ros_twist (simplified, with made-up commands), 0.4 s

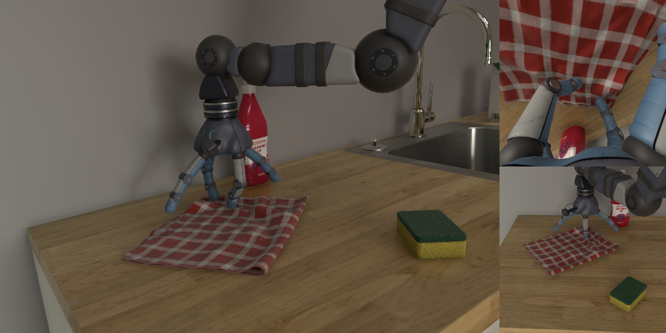R 241 -330 21, 1 -1 -100, 2 -100 1, 39, tips 0 -12 147, 113 0 130, 0 43 147, -114 0 129. Base. Camera 619 301 276, -55 -80 -26, -81 58 -7

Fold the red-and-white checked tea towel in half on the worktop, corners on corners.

twist: {linear: {x: 0.001, y: 0.000, z: -0.017}, angular: {x: 0.00, y: 0.00, z: 0.00}}
gripper: {position: 0.040}
thumb: {thumb_x: 0.000, thumb_y: 0.000, thumb_z: 0.000}
index: {index_x: 0.000, index_y: 0.000, index_z: 0.000}
middle: {middle_x: 0.000, middle_y: 0.000, middle_z: 0.000}
ring: {ring_x: 0.000, ring_y: 0.000, ring_z: 0.000}
cmd_vel: {linear: {x: 0.000, y: 0.000}, angular: {z: 0.000}}
